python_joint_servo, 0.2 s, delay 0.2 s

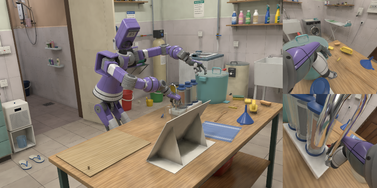R joints 96 31 -98 99 39 -48 77, 533 6 74, -3 23 -97, 97 25 2, 17, tips 15 28 124, 24 60 125, 6 60 125, -10 43 56. L joints 126 54 -105 97 51 -62 121, 654 263 289, 46 -35 -82, -60 -80 0, 63, tips 15 -8 124, 24 -86 125, 6 -86 125, -10 -41 66. Torso joints 457. Base. Camera 1233 -1778 742, -47 84 -28, 88 48 -5
right.servo_j([1.675, 0.547, -1.715, 1.724, 0.675, -0.840, 1.350])
right.gripper.move(0.017)
right.move_thumb(0.015, 0.028, 0.124)
right.move_index(0.024, 0.060, 0.125)
right.move_middle(0.006, 0.060, 0.125)
right.move_ring(-0.010, 0.043, 0.056)
left.servo_j([2.204, 0.936, -1.836, 1.699, 0.890, -1.089, 2.120])
left.gripper.move(0.063)
left.move_thumb(0.015, -0.008, 0.124)
left.move_index(0.024, -0.086, 0.125)
left.move_middle(0.006, -0.086, 0.125)
left.move_ring(-0.010, -0.041, 0.066)
torso.move(0.457)
base.move(0.000, 0.000, 0.000)

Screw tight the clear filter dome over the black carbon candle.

right.servo_j([1.698, 0.606, -1.710, 1.752, 0.718, -0.825, 1.305])
right.gripper.move(0.042)
right.move_thumb(0.015, 0.019, 0.124)
right.move_index(0.024, 0.074, 0.125)
right.move_middle(0.006, 0.074, 0.125)
right.move_ring(-0.010, 0.041, 0.063)
left.move_thumb(0.015, -0.009, 0.124)
